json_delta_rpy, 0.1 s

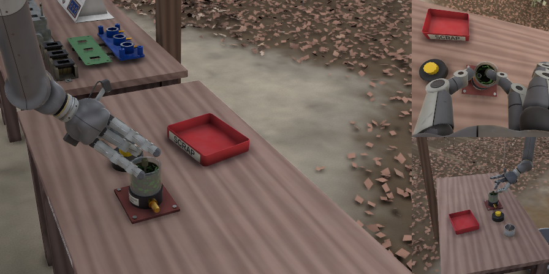R 605 -26 156, 74 -8 -66, 1 -99 13, 26, tips 0 -26 175, 30 120 161, 0 23 177, -30 123 159. Base. Camera 236 -1062 821, 42 76 -50, 88 -47 3

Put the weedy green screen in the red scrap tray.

{"arm": {"position": {"x": -1.5, "y": -6.8, "z": -1.0}, "rotation": {"roll": 2.1, "pitch": -1.8, "yaw": -1.5}, "grip": 0.19}}
